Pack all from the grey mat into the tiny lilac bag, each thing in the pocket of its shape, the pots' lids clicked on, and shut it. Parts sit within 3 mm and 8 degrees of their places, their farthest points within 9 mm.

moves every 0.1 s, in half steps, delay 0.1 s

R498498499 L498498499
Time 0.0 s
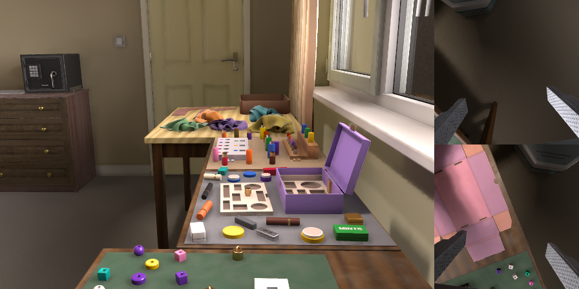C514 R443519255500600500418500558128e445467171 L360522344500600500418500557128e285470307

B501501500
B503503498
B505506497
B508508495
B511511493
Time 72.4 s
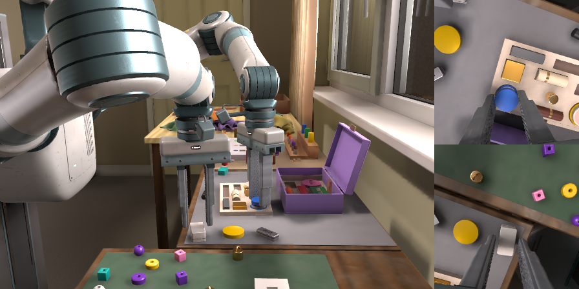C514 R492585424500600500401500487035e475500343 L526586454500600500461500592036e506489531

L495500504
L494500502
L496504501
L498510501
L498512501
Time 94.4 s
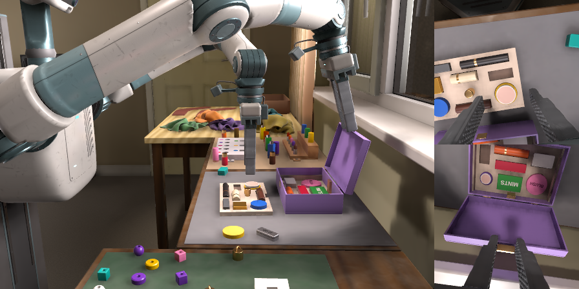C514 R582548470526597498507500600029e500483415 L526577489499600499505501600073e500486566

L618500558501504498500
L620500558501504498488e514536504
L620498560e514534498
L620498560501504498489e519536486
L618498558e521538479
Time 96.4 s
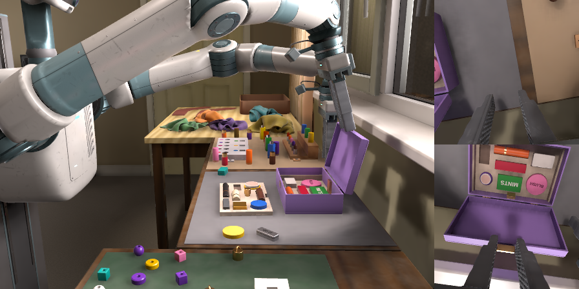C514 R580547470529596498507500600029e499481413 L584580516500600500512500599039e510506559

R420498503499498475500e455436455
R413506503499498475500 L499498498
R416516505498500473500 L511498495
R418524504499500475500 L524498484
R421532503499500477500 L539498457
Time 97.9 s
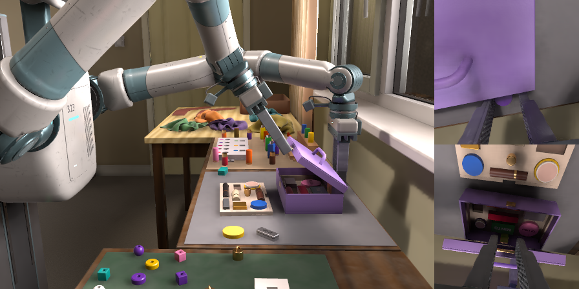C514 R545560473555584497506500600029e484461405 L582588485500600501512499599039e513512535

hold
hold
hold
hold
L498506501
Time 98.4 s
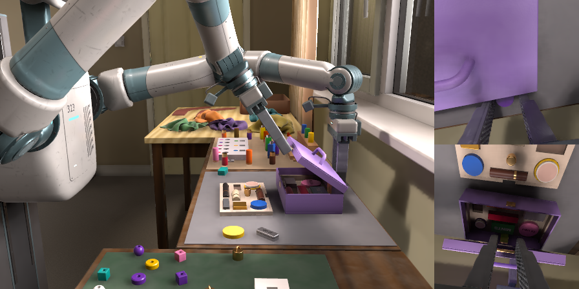C514 R545561473555584497506500600029e484461405 L582588485500600500512500599039e513512535

L498512501
L498516501
L498512499
hold
L498502501
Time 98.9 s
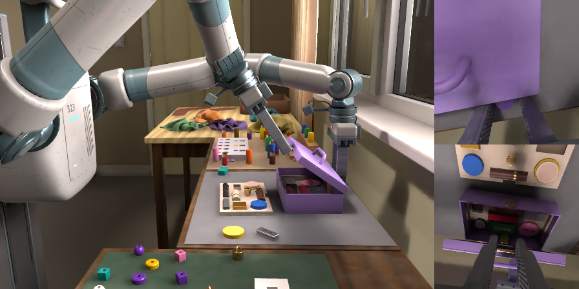C514 R545561473555584497506500600029e484461405 L582590485500600500512500599039e513513535

hold
L498500501500500500485
hold
hold
hold
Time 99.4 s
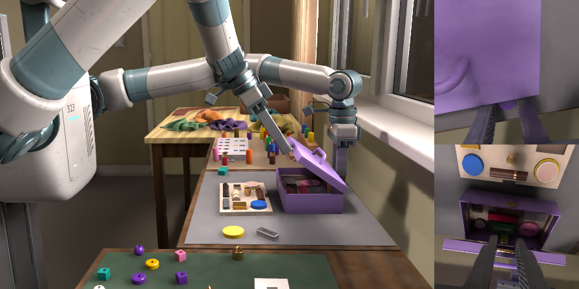C514 R545561473555584497506500600029e484461405 L582591485500600500512500599030e513513535

R506494498 L501492504500500500493
R512486498499502498500 L508482514500500500504
R526472496499502496500 L521464535
R543458495500500492500 L531446562
R557450495499500496500 L532442584
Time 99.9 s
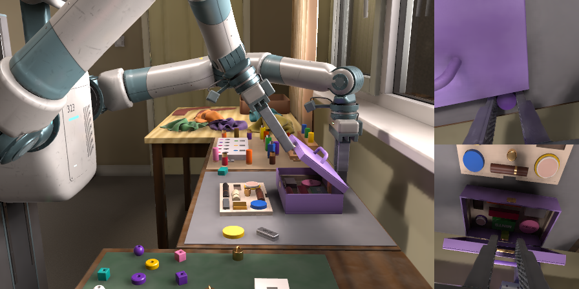C514 R547558472555583497506500600029e484461405 L584587488500600500512500599030e513513535

R567450494501500504500 L522454600e495486545
R574454494500500515500 L503474606e491482574
R577462493502500520500 L486488605e487482594
R580470495501500525500 L475494589e484482591
R580478495502500527500 L474496566
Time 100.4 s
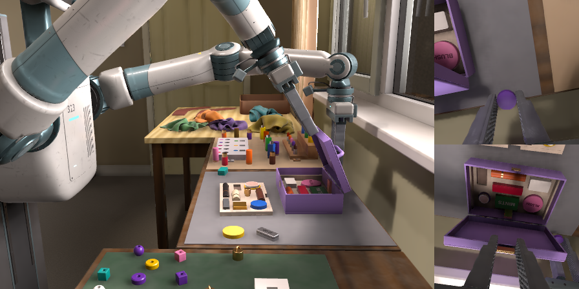C514 R561549471548588497506500600029e487464403 L587580509500600500512500599030e512509548

R580486495502500527500 L478498538
R580496495502500527500
R570500496501500523500 L494498506
R553504496501500516500 L496498501
R532502496500500508500e522536539
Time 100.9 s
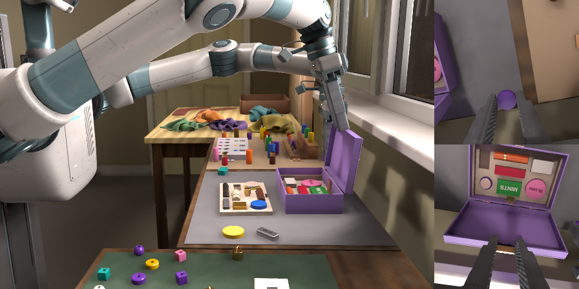C514 R579548470527596498506500600029e499480412 L584580516500600500512500599030e510506559

R516500497e511518524
R506498498499500498510
hold
hold
hold
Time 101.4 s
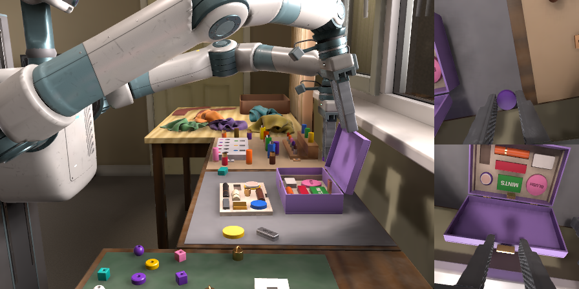C514 R582548470526597498506500600039e500482415 L584580516500600500512500599030e510506559

R498490499
R498478499
R498472499
hold
hold
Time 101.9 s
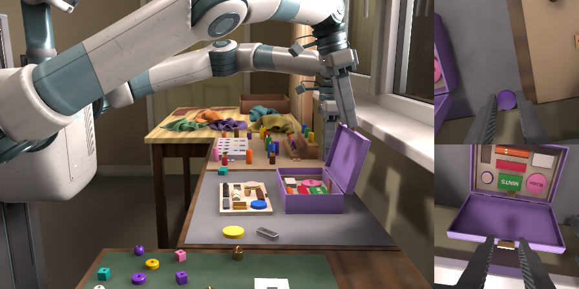C514 R582545470526596498506500600039e499481415 L584580516500600500512500599030e510506559

hold
R498498499
hold
hold
hold
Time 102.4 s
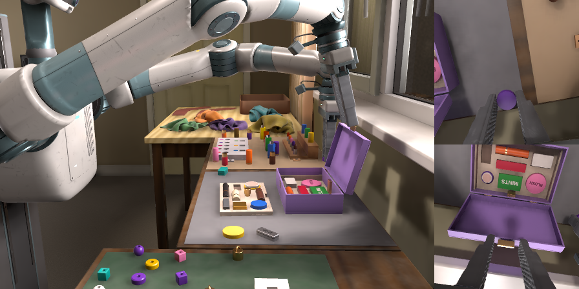C514 R582544470526596498506500600039e499480415 L584580516500600500512500599030e510506559

hold
hold
hold
hold
hold
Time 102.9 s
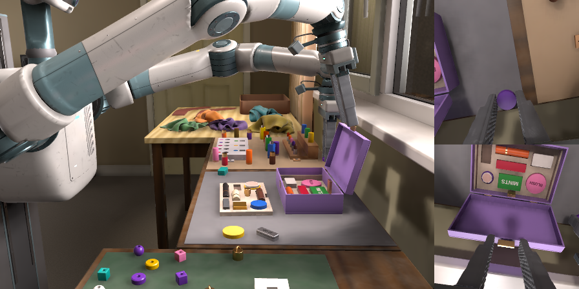C514 R582544470526596498506500600039e499480415 L584580516500600500512500599030e510506559

hold
hold
hold
hold
hold
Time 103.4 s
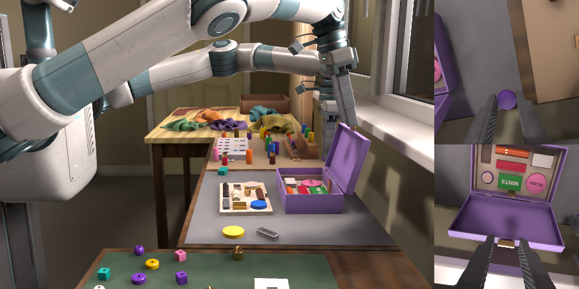C514 R582545470526596498506500600039e499480415 L584580516500600500512500599030e510506559

R485498500501492502500 L489486493500510500500
R470498499501482504500 L479476485500522500500
R445498492500470506500 L464472469500534500500
R425496481500464508500e485484436 L449480455500542500500
R410496471498460509500e478480421 L441488445500546500500
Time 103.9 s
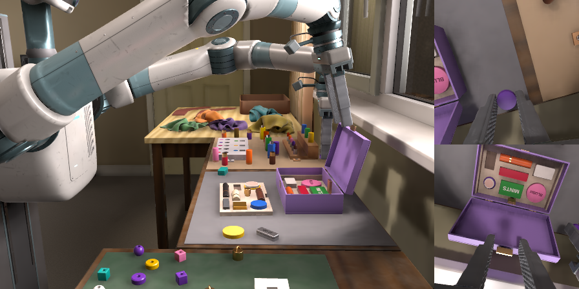C514 R576545470524597501495500600039e498480411 L580577514500600500525500597030e509504560

R404498460498460509504e476482413 L442494438500546500500
R402506452499460511500e477492409 L443496436500546500500
R405518447499460511500 L448498430498544501500
R408538444497460511500 L453498428498544501500e506496471
R410558444497460509504 L457498425500546500500
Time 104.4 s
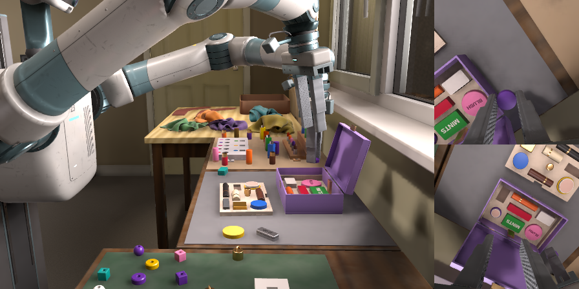C514 R556546461517598506465500594043e492475392 L568576500500600500556500583030e508501561

R411574441497460509500 L462498424500546500500
R412580437497460509505 L468498422500546500500
R412582437494460508500e487540422 L476498420500544500500
R414580436494460508500e485538429 L481500418500544500500
R414582436494460508500e484540434 L487498416500546500500
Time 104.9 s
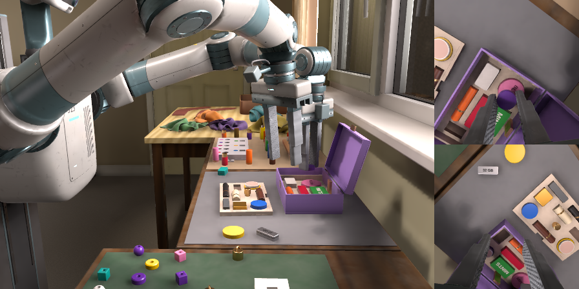C514 R538562448510599507439500579052e488482372 L562576483500600500580500559030e509501552

R416580436494460508500 L492500417498546501500
R416580436494460506500 L498504417500546500500
R418578435492460507500 L504510417500544500500e507524412
R420570434492460507500 L509526418499544498500e506530410
R425558439492460507500 L512538423499544498500
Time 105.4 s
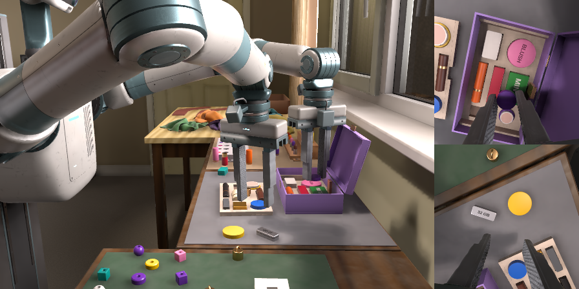C514 R520580434503600504418500557052e484491358 L561578465500600500596500529030e511504536

R439540451493464504500 L511540438499542498500
R457526467495468504500 L509530455498536499500
R476512482496480501500 L506516477498524499500
hold
R496498499498498501500
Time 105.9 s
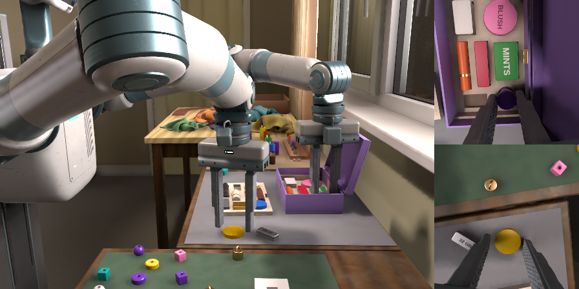C514 R510588425500600501407500537052e479496349 L563585454500600500600500503030e512511523

hold
R499498502
hold
hold
R499498502 L497496503
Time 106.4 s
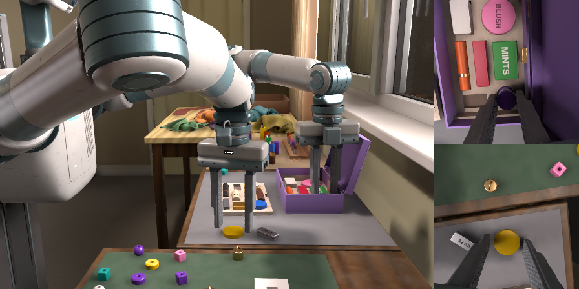C514 R510588425500600500407500537052e480496349 L563585454500600499600500503030e512511523

R499498504
hold
hold
L499498502
hold
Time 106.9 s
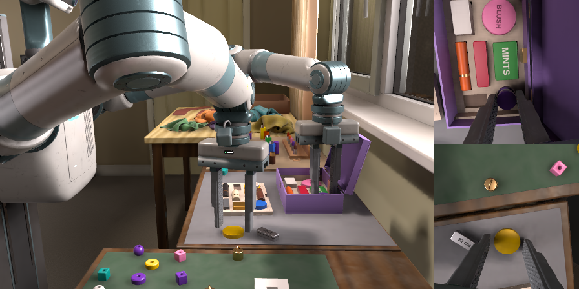C514 R510588425500600500407500537052e480496350 L563584454500600499600500503030e512511523

hold
L497498503502500499500
hold
hold
hold
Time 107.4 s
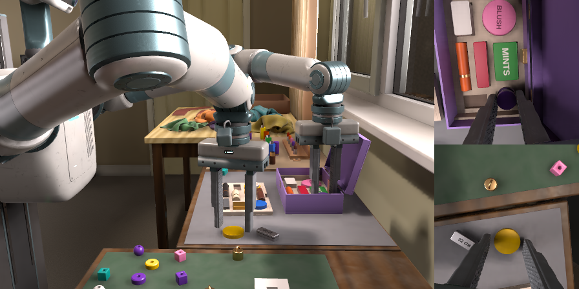C514 R510588425500600500407500537052e480496350 L563584454500600500600500503030e512511523

hold
hold
hold
hold
hold
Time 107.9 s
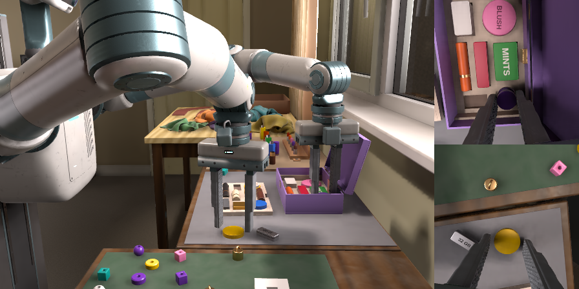C514 R510588425500600500407500537052e480496350 L563584454500600500600500503030e512511523

hold
hold
L498500501
L498502501
L498506501
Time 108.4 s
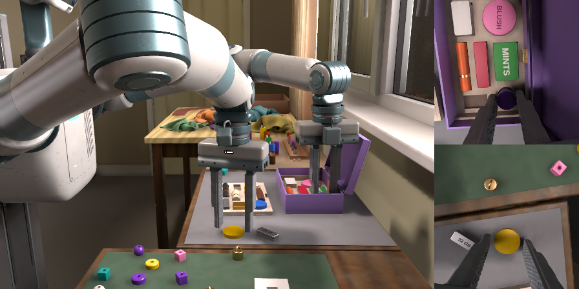C514 R510588425500600500407500537052e480496350 L563584454500600500600500503030e512511523

L499510502
L499510502
L499508502
hold
hold
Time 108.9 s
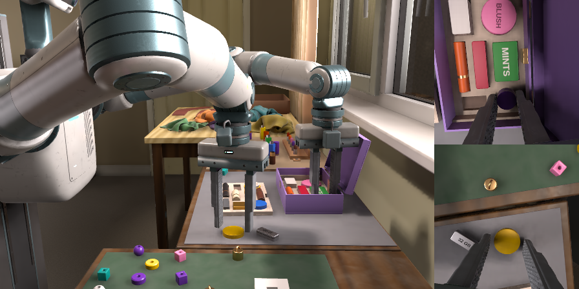C514 R510588425500600500407500537052e480496350 L563586454500600500600500503030e512512523

hold
L499502502500500500510
L499502502500500500506
hold
hold
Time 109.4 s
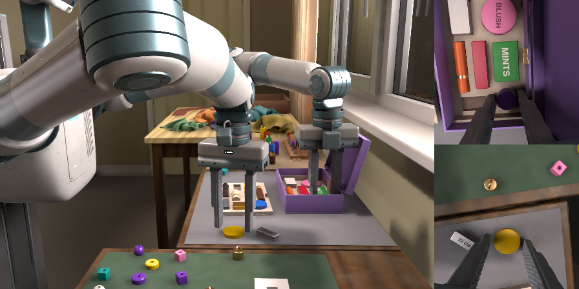C514 R510588425500600500407500537052e480496350 L563587454500600500600500503036e512512523

R496500501 L496490501
R496504501 L496480501
R496508501e502500501 L496476501
R498514501 L499482502
R499514502
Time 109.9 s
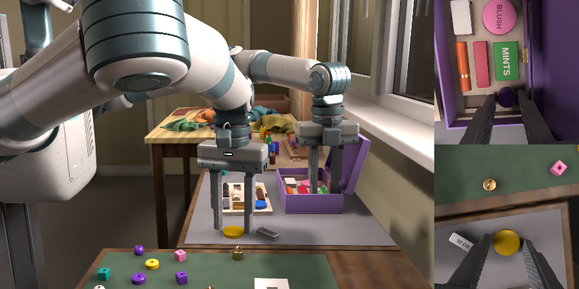C514 R509589425500600500407500537052e480496350 L563584454500600500600500503036e512511523

hold
hold
hold
hold
hold
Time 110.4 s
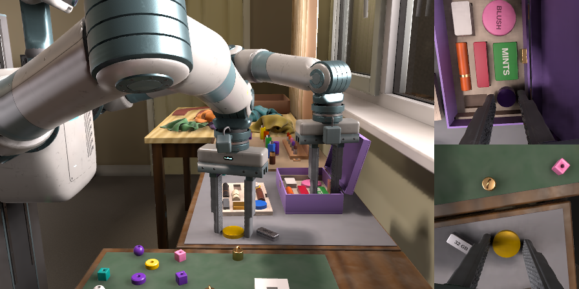C514 R509591425500600500407500537052e481497350 L563584454500600500600500503036e512511523

L498498501500500500464
R498498501
hold
hold
L497498503
